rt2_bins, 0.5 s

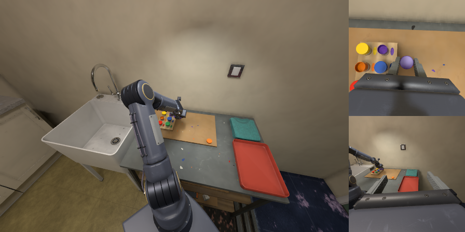R 335 -287 1225, 57 81 -10, 82 -57 5, 110. L 428 599 888, 42 37 -83, 65 -76 -1, 36. Base. Head 56 43. Camera 18 70 1506, 41 61 -68, 83 -56 0

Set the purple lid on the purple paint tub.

0 127 128 128 128 128 128 0 89 168 130 134 119 143 255 128 128 128 128 128
